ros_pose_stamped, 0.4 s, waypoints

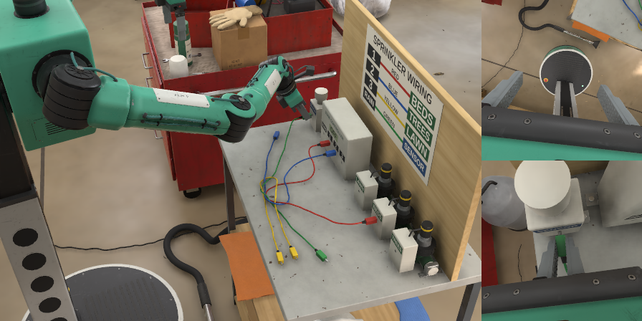R 789 -3 57, 49 -9 -87, -17 -99 1, 13. L 429 124 392, 0 0 -100, 0 -100 0, 110. Base. Camera -28 -1411 1167, 30 72 -62, 91 -41 -4
right_pose: {position: {x: 0.7895, y: -0.0032, z: 0.0568}, orientation: {x: 0.963, y: -0.081, z: 0.257, w: 0.026}}
right_gripper: {position: 0.0128}
left_pose: {position: {x: 0.4291, y: 0.1241, z: 0.3916}, orientation: {x: -1.000, y: 0.000, z: 0.000, w: 0.000}}
left_gripper: {position: 0.1100}
base: {forward: 0.0000, left: 0.0000, turn_left: 0.000}

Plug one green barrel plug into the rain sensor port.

right_pose: {position: {x: 0.8035, y: -0.0055, z: 0.0567}, orientation: {x: 0.962, y: -0.081, z: 0.261, w: 0.025}}
right_gripper: {position: 0.0000}
left_pose: {position: {x: 0.4297, y: 0.1241, z: 0.3913}, orientation: {x: -1.000, y: 0.000, z: 0.002, w: 0.001}}
